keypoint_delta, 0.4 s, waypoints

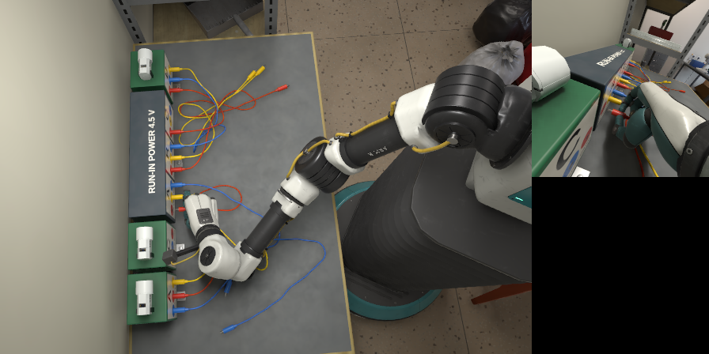R -207 1058 231, -42 87 25, -8 -31 95, 0, tips 18 36 107, 18 56 109, 7 45 62, -10 43 55, -22 43 50. Base. Camera 1094, 0 96 29, 100 0 0

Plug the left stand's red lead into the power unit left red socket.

R501503507481493486478494485t501513492i503487492m500500500r500500501l500500500 B500500500
